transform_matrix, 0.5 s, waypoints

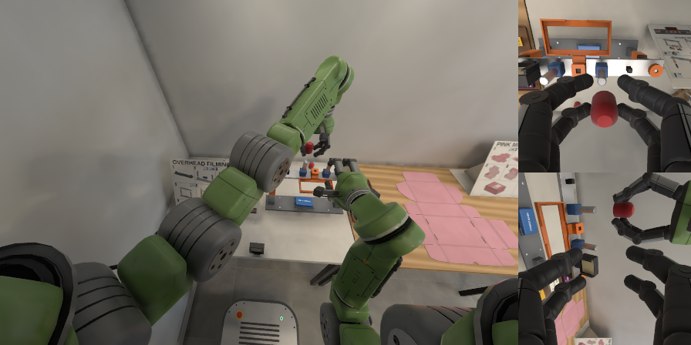R 454 -201 1250, 87 -1 -50, 50 2 87, 45, tips 18 -31 147, 18 31 147, -18 31 147, -18 -30 147. L 599 -149 1211, 0 3 -100, 0 100 3, 25, tips 18 21 147, 18 -20 146, -18 -21 147, -18 21 147. Base. Camera 103 -2 1667, 64 5 -77, 7 -100 0
right matrix: -0.005 0.498 0.867 0.454 1.000 0.019 -0.005 -0.201 -0.019 0.867 -0.498 1.250; gripper: 0.045; thumb: 0.018 -0.031 0.147; index: 0.018 0.031 0.147; middle: -0.018 0.031 0.147; ring: -0.018 -0.030 0.147
left matrix: -1.000 0.003 -0.003 0.599 0.003 1.000 0.031 -0.149 0.004 0.031 -1.000 1.211; gripper: 0.025; thumb: 0.018 0.021 0.147; index: 0.018 -0.020 0.146; middle: -0.018 -0.021 0.147; ring: -0.018 0.021 0.147
base: 0.000 0.000 0.000

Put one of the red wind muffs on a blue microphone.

right matrix: -0.005 0.501 0.866 0.460 1.000 0.022 -0.007 -0.196 -0.022 0.865 -0.501 1.248; thumb: 0.019 -0.030 0.147
left matrix: -1.000 0.003 -0.007 0.605 0.003 1.000 0.029 -0.145 0.007 0.029 -1.000 1.209; thumb: 0.018 0.020 0.147; index: 0.018 -0.021 0.147; middle: -0.018 -0.013 0.145; ring: -0.018 0.014 0.145
base: -0.012 -0.008 0.000
